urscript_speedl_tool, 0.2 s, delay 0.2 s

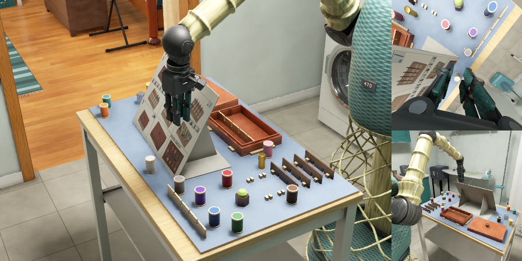R -71 785 1403, -4 100 6, -74 1 -67, 24. Base. Camera 1032, -1 51 86, 100 3 0

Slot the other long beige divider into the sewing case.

speedl(in_tool([0.072, 0.115, 0.143, -0.01, -0.17, -0.11]), a=5)
rq_move(200)
set_base([0.000, 0.000, 0.00])
